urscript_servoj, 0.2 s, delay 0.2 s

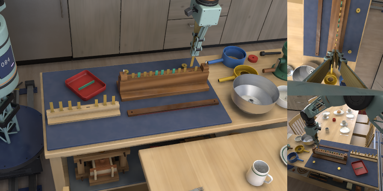R joints -11 52 69 0 59 -19, 974 187 214, -1 0 -100, -50 87 0, 1. Torso joints 166. Base. Camera 1019 -1042 1081, -14 70 -69, 96 27 8
servoj([-0.1964, 0.9084, 1.2098, -0.0029, 1.0324, -0.3262])
rq_move(253)
set_torso([0.166])
set_base([0.000, 0.000, 0.0000])

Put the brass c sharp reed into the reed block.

servoj([-0.1953, 0.9198, 1.2350, 0.0003, 0.9851, -0.3285])
rq_move(255)
set_base([0.000, 0.000, 0.0001])
